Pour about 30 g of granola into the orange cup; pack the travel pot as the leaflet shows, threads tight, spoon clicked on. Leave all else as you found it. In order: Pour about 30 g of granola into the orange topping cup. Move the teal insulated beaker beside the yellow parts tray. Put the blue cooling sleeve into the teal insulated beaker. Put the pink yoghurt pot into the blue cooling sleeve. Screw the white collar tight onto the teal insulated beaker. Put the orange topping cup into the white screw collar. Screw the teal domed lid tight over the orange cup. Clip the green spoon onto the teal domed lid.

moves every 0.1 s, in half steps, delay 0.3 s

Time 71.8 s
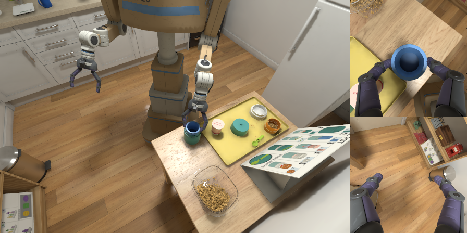C555 R386648406473578444405469503106t500438646i500561647e419618502 L524672359484587453405500532067t500543646i500460646e545618453

Li500496500
L502494502t500499500i500499500
L503476506
L504456510
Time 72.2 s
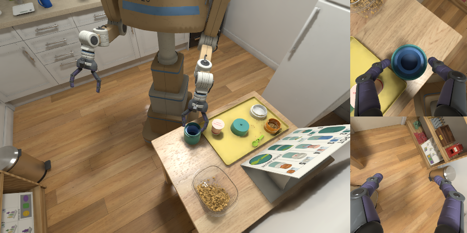C555 R386648406473578444405469503106t500438646i500561647e419618502 L524672359484587453405500532078t500548646i500454646e545618453

L504448512
L505450509
L505470507
L501488504
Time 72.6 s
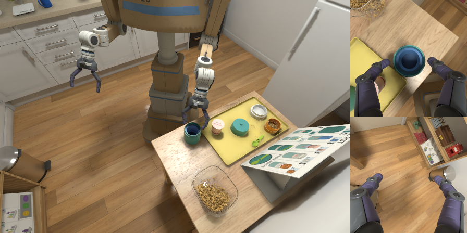C555 R386648406473578444405469503106t500438646i500561647e419618502 L525666360484586452405500532077t500547646i500453646e546618454

hold
hold
L524498512500492502500t500502500i500498500
L551498527502486502500
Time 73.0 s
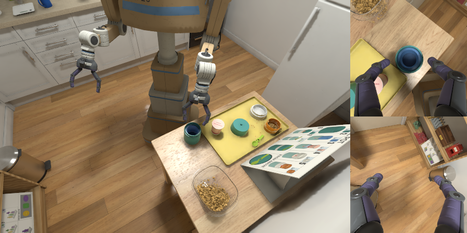C555 R386648406473578444405469503106t500438646i500561647e419618502 L525661361484586453405500533077t500547646i500453646e548618454

L573500539506480499500
L590502545508474497500
L598504546506472497500i500499500
L594508542506472499500
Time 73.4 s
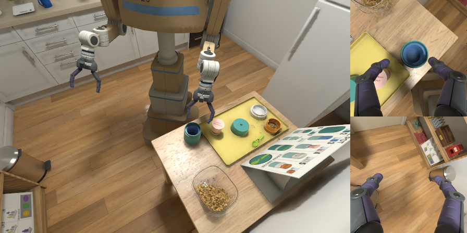C555 R386648406473578444405469503106t500438646i500561647e419618502 L532661364486587453403499526080t500549646i500452646e549618457

L580514532504476499500
L558518521504482497500
L532512511502490498500
hold
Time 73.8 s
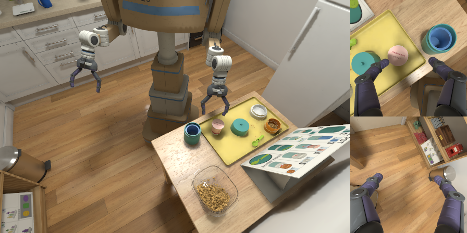C555 R386648406473578444405469503106t500438646i500561647e419618502 L552663373496589455400499506081t500549646i500451646e552618466

hold
hold
L502520490e502502490
L501540480e493502479
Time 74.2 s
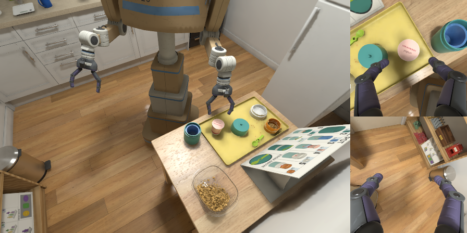C555 R386648406473578444405469503106t500438646i500561647e418618502 L558665375500590456400500500081t500549646i500451646e549617468

L499544478500500500500e486500476
L499540482
L500534486
L500526488
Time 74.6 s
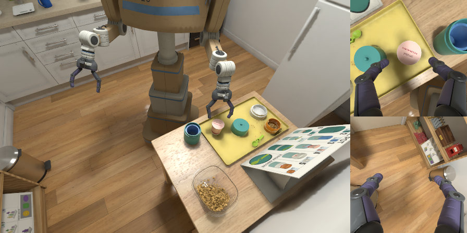C555 R386648406473578444405469503106t500438646i500561647e418618502 L558671372500590456400500500081t500549646i500451646e549618466

L500522490
L500520490
L499512494
L500502500
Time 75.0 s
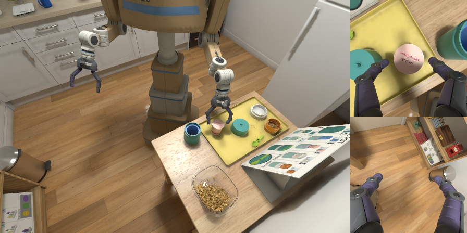C555 R386648406473578444405469503106t500438646i500561647e419618502 L558678369500590456400500500081t500549646i500451646e547618461

hold
Lt500494500i500506500
Lt500488500i500512500
Li500512500
Lt500491500i500512500
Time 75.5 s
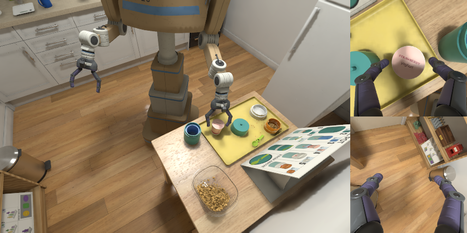C555 R386648406473578444405469503106t500438646i500561647e419618502 L558681367500590456400500500081t500549646i500451646e547618459

Lt500497500i500506500
Lt500485497i500522495
Lt500473492i500538486
Lt500464487i500549477
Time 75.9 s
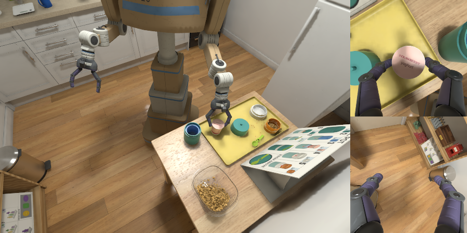C555 R386648406473578444405469503106t500438646i500561647e419618502 L558681367500590456400500500058t500538646i500463646e547618459

Lt500468489i500546479
Li500546480
Lt500472491i500543483
R500498502 Lt500474492i500540485
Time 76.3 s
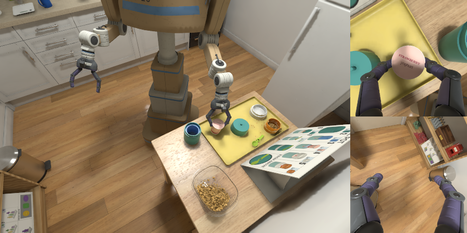C555 R386648406473578444405469503106t500438646i500561647e419618502 L558681367500590456400500500049t500533645i500467646e547618459

Lt500475493i500538486
L500492502t500477494i500536488
L498472500500504500500t500478494i500535488
L494448499502510500500
L486428498502514500500t500479495i500534489
L475420494500516500500
L460422490500516500500
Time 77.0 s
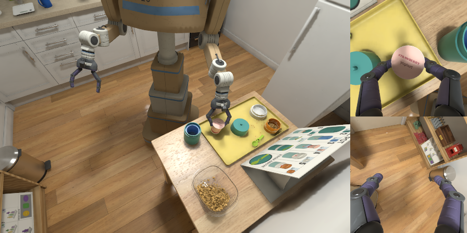C555 R386648406473578444405469503106t500438646i500561647e419618502 L557679367500590456400500501049t500532645i500466646e547618460

L447432486500516500500i500533489
L434444482500516500500t500480495i500532490
L426458481500516502500t500481495i500531490
L420470480500518502500i500531491
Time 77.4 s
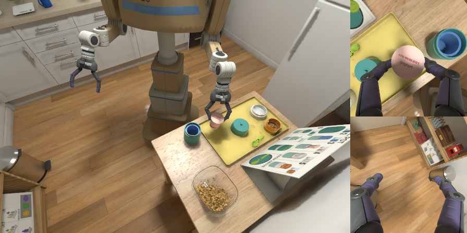C555 R386648406473578444405469503106t500438646i500561647e419618502 L552663366495590457401500512049t500532645i500467646e550618458

L418480478500518500500i500530491
L428494481500516500500
L444506488498512502500
L467506495
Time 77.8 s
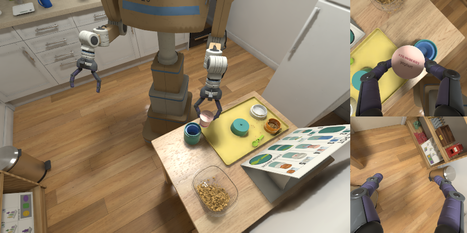C555 R386648406473578444405469503106t500438646i500561647e419618502 L536655362490590458403500524049t500533645i500466646e555618450

hold
hold
L502496502
hold
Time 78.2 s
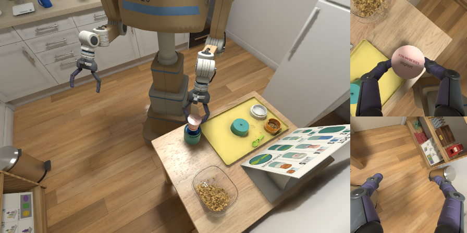C555 R386648406473578444405469503106t500438646i500561647e419618502 L524656358486590458405500532049t500533645i500466646e553618445

L500504502
L501514504
L501520504
L501522504
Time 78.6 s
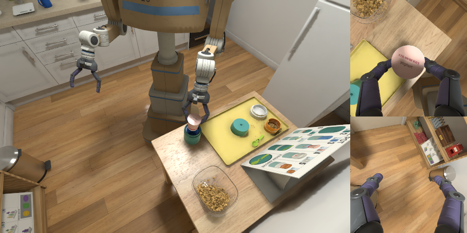C555 R386648406473578444405469503106t500438646i500561647e419618502 L524655358486590458405500532049t500533645i500466646e553618445

L501530504
L500538502
L500542502e497500505
L501546504
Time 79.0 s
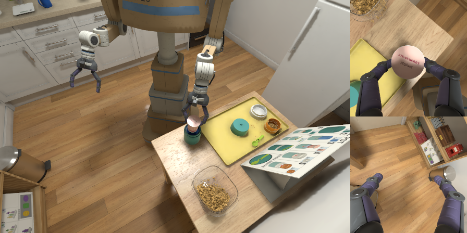C555 R386648406473578444405469503106t500438646i500561647e419618502 L524660358486590458405500532049t500533645i500466646e551618447

L503536504
L503528508t500483496i500527492
L505520509t500484496i500525493
Lt500485497i500522495
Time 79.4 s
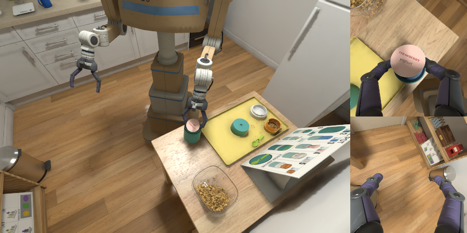C555 R386648406473578444405469503106t500438646i500561647e419618502 L523668358486589458405500532048t500532645i500468646e550618448

Lt500487497i500521495
Li500520496
L503506508t500488498i500519496
L503504506498502500500
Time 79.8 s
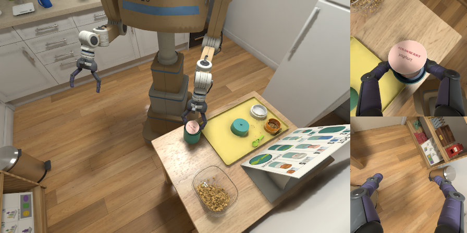C555 R386648406473578444405469503106t500438646i500561647e419618502 L523671358486589457405500532047t500532645i500469645e549618448

L503500504494502501500i500518496
L503496504492500501500
L503494504492500501500t500489498i500516497
L502490502490500502500
L500488500488500504500t500490498i500515497
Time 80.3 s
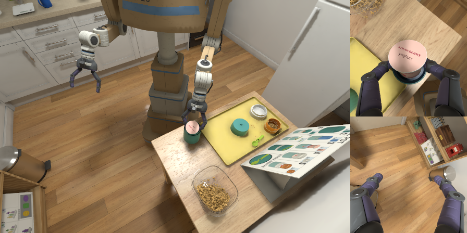C555 R386648406473578444405469503106t500438646i500561647e419618502 L523671358485588455405500532047t500533646i500469646e549618450

L500488502484500504500t500491498i500514497
L503488506479500505500t500492498i500513497
L504490510475500506500
L504490510473500508500i500512498
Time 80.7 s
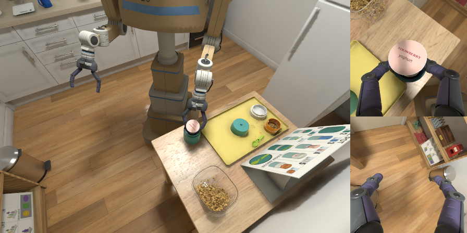C555 R386648406473578444405469503106t500438646i500561647e419618502 L523669357483584448405501532048t500533646i500468646e550618453

L503490508473500508500t500491498i500513497
L503490508475500506500i500514497
L503490508475500506500t500490498
L503490508477500506500
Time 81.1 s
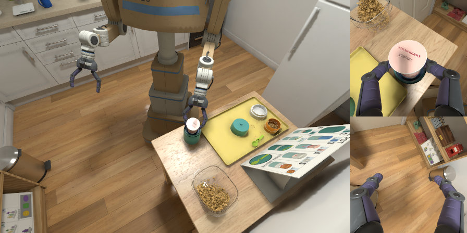C555 R386648406473578444405469503106t500438646i500561647e419618502 L524668358480572434405502532048t500533646i500468646e551618462

L503492506484500504500
L501496504
hold
L500498502
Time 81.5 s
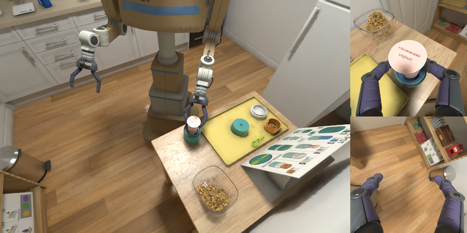C555 R386648406473578444405469503106t500438646i500561647e419618502 L524666359477559423405504531048t500533646i500468646e553618469

hold
L500504502
L500510502500500498500
L502514502
L500514502
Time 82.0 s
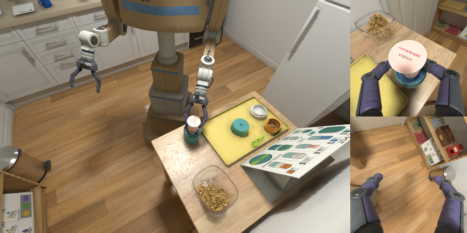C555 R386648406473578444405469503106t500438646i500561647e419618502 L524666359477558422405504531048t500533646i500468646e553617470

L500514502
L500512502498500498500
L502512502
L500512502
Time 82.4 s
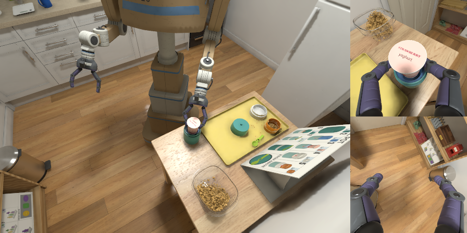C555 R386648406473578444405469503106t500438646i500561647e419618502 L524669359477558422405505531048t500533646i500468646e553618469

hold
hold
hold
L502498502t500496499i500507499
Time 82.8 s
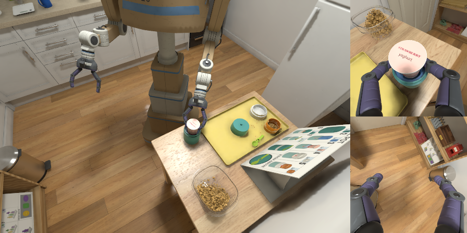C555 R386648406473578444405469503106t500438646i500561647e419618502 L524672359478558422405506531048t500533646i500468646e553618468

Lt500501500i500501500
Lt500502500i500498500
Lt500503500i500496500
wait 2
Lt500510500i500491500
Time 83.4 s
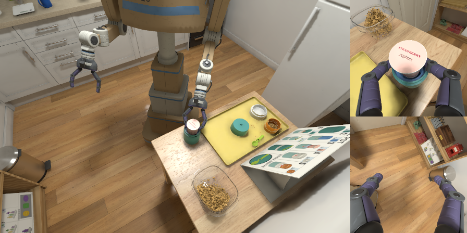C555 R386648406473578444405469503106t500438646i500561647e419618502 L524673359478558422405506531050t500534646i500467646e553618468

Lt500512500i500490500
Lt500513500i500489500
Lt500510500i500496500
Lt500507500i500501500
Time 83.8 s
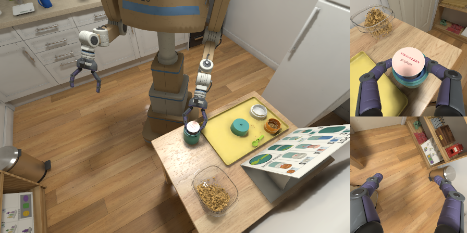C555 R386648406473578444405469503106t500438646i500561647e419618502 L524673359478558421405506531057t500537646i500463647e553618468

Lt500505500i500502500
L501486504510500498500i500502500
L502464510524502496500t500502500
L504448512534502495500t500499500
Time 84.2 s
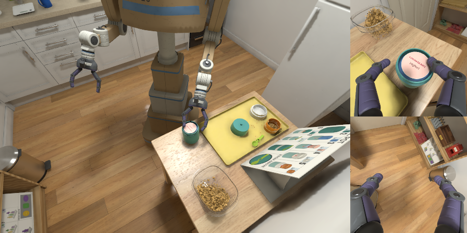C555 R386648406473578444405469503106t500438646i500561647e419618502 L524673359478558421405506531076t500547646i500454647e553618468

L506444513540500494500t500495500
L506454511532500495500t500495500
L501476508516500498500
hold
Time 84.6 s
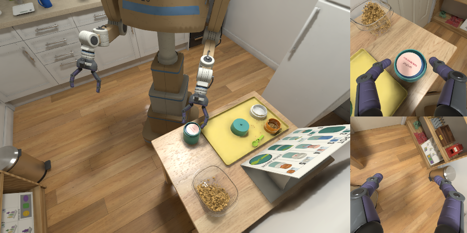C555 R386648406473578444405469503106t500438646i500561647e419618502 L524667361478569431406503533078t500550646i500456647e552618467

hold
hold
L500498476505492505500t500512500i500488500
L502498447510484511500t500516500i500484500
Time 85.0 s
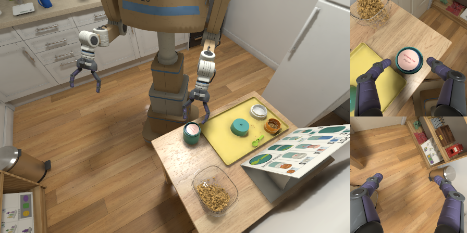C555 R386648406473578444405469503106t500438646i500561647e419618502 L525661363480579442406500533073t500545646i500456647e551618463

L522500430516476514500
L550504430521470515500
L578504454521466515500
L600504478521464515500
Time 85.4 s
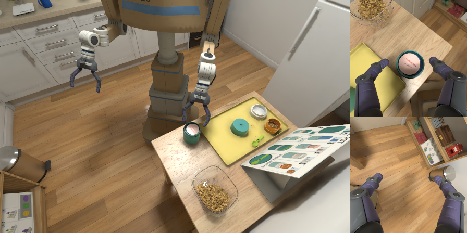C555 R386648406473578444405469503106t500438646i500561647e419618502 L525662357480580443404496527090t500554646i500448647e547618457

L609506497521464515500
L608506508520464513500
L609506511520462511500
L612506515520462511500
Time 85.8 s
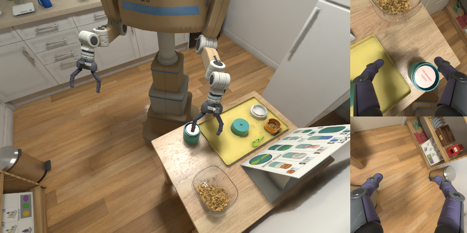C555 R386648406473578444405469503106t500438646i500561647e419618502 L540663347483586452402482502104t500561646i500440647e542615443

L610506519520462511500
L607506524520462509500
L606506530519460507500
L604506534519460505500
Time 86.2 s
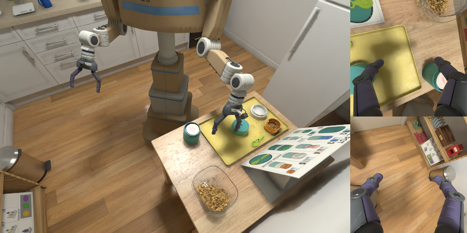C555 R386648406473578444405469503106t500438646i500561647e419618502 L563666349486591461407474473104t500561646i500440647e545614434

L605506536519460505500
L601506539517462505500
L598506546517462503500
L593506550517462503500
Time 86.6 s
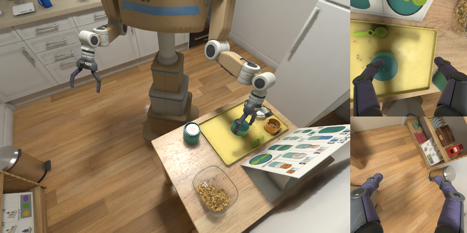C555 R386648406473578444405469503106t500438646i500561647e419618502 L586668355490595470422474443104t500561646i500440647e554613429

L592508559518460501500
L591510563518458501500
L583510568516458500500
L572512576516460498500
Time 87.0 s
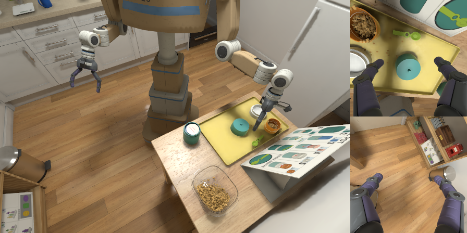C555 R386648406473578444405469503106t500438646i500561647e419618502 L605670363492597479439478423104t500561646i500440647e566611427

L541514585516460498500
L514514591516460498500
L488510577512468496500
L475508559510476496500
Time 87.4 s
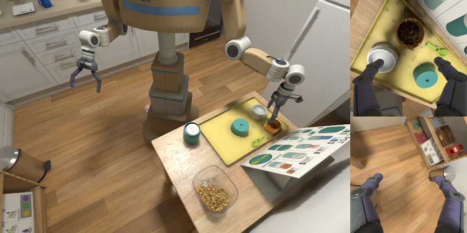C555 R387647406473578444405469503106t500438646i500561647e419618502 L626673379496599490469490405104t500561646i500440647e577610429

L479504532506486499500
hold
hold
hold
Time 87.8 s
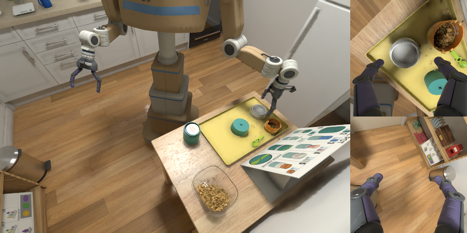C555 R386648406473578444405469503106t500438646i500561647e419618502 L626676395500600498494498400104t500561646i500440647e575614439

L498522502e492502501
L496544503e489502496
L494548503e492500489
L496538503500502498500e494498489
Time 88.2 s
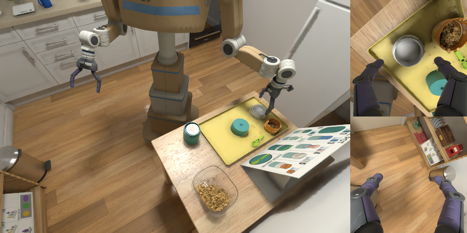C555 R386648406473578444405469503106t500438646i500561647e419618502 L625676396500600500496500400104t500561646i500440647e575615440

L498532502e496498490
L498530502
L498528502
L498524502
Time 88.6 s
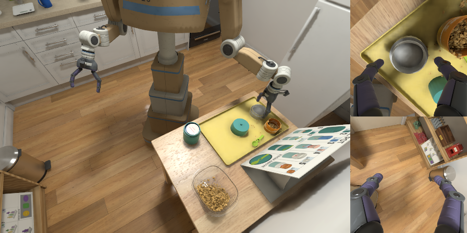C555 R386648406473578444405469503106t500438646i500561647e419618502 L624686396500600500496500400104t500561646i500440647e574614439

L498514500
hold
hold
Lt500492500i500506500
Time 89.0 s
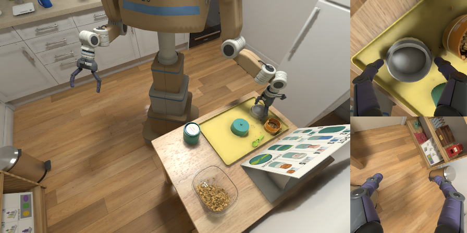C555 R386648406473578444405469503106t500438646i500561647e419618502 L624693396500600500495500400104t500561646i500440647e574614436

Lt500486500i500512500
Li500512500
Li500511500
Lt500500501i500510501
